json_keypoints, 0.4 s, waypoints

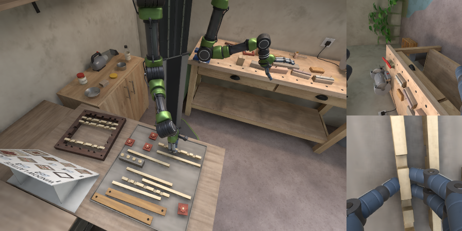R 437 -269 40, 21 2 -98, 63 -77 12, 7, tips 0 -12 144, 12 12 146, -12 12 147. L 402 521 317, 66 62 -42, -31 -28 -91, 126, tips 0 75 145, 12 -74 147, -12 -74 147. Base. Camera 835 -545 882, -56 35 -75, 49 87 4
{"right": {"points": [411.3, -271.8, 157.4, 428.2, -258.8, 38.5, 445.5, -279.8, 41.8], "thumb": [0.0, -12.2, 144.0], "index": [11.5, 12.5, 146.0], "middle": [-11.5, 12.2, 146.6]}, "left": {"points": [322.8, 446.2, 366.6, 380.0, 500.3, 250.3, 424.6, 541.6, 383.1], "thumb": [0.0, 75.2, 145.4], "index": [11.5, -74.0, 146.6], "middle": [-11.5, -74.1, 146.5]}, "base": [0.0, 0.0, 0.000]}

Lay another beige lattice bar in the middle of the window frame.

{"right": {"points": [384.6, -324.9, 201.3, 413.1, -321.7, 84.4, 425.6, -336.7, 88.7], "thumb": [0.0, 15.9, 128.0], "index": [11.5, -10.0, 134.5], "middle": [-11.5, -13.3, 134.0]}, "left": {"points": [322.5, 446.4, 366.6, 379.7, 500.5, 250.3, 424.3, 541.8, 383.1], "index": [11.5, -74.1, 146.5]}, "base": [-0.1, -0.1, 0.000]}
